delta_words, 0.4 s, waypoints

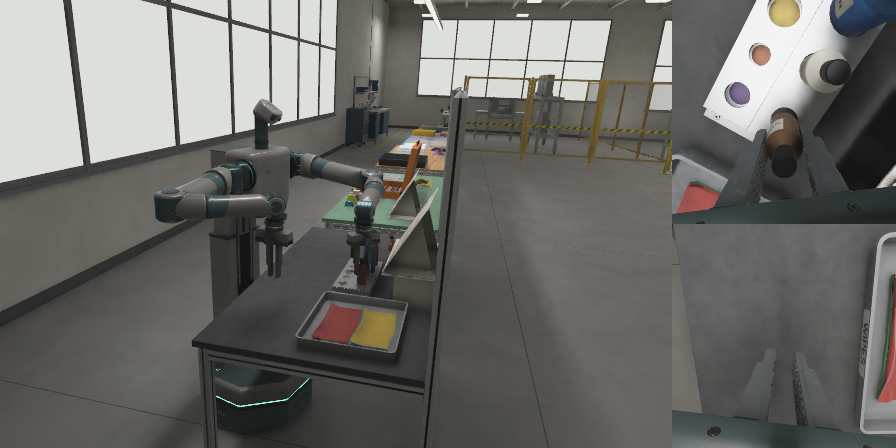R -202 674 1588, -1 100 0, 91 0 -41, 20. L 128 740 1791, 0 100 0, 91 0 42, 37. Base. Camera 832, 1 29 96, 100 -3 0

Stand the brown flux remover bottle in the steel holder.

R right 0 L down 3 away 2 tipaway 0 close 5 B500500500
